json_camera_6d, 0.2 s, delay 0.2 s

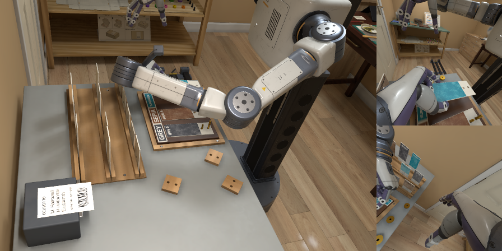R -138 -350 1154, -17 73 67, -94 8 -33, 96, tips 15 -12 123, 21 106 124, 4 106 125, -13 107 122, -28 104 102. L -71 -139 1111, 58 44 69, 27 69 -67, 33, tips 15 -13 124, 15 -78 126, 6 -45 66, -10 -41 59, -22 -40 53. Camera 731, 17 -73 -67
{"right": {"position": [-0.138, -0.350, 1.154], "rotation": [0.293, 0.683, -0.668, -0.941, 0.083, -0.328], "gripper": 0.096, "thumb": [0.015, -0.012, 0.123], "index": [0.021, 0.106, 0.124], "middle": [0.004, 0.106, 0.125], "ring": [-0.013, 0.107, 0.122], "little": [-0.028, 0.104, 0.102]}, "left": {"position": [-0.071, -0.139, 1.111], "rotation": [0.769, -0.573, -0.283, 0.270, 0.693, -0.668], "gripper": 0.033, "thumb": [0.015, -0.013, 0.124], "index": [0.015, -0.078, 0.126], "middle": [0.006, -0.045, 0.066], "ring": [-0.010, -0.041, 0.059], "little": [-0.022, -0.040, 0.053]}}

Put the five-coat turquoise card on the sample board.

{"right": {"position": [-0.138, -0.350, 1.153], "rotation": [0.294, 0.683, -0.668, -0.941, 0.083, -0.329], "gripper": 0.096, "thumb": [0.015, -0.012, 0.123], "index": [0.021, 0.106, 0.124], "middle": [0.004, 0.106, 0.125], "ring": [-0.013, 0.107, 0.122], "little": [-0.028, 0.104, 0.102]}, "left": {"position": [-0.073, -0.132, 1.117], "rotation": [0.774, -0.571, -0.272, 0.278, 0.694, -0.664], "gripper": 0.018, "thumb": [0.015, -0.019, 0.124], "index": [0.015, -0.072, 0.125], "middle": [0.006, -0.045, 0.066], "ring": [-0.011, -0.042, 0.059], "little": [-0.021, -0.040, 0.053]}}
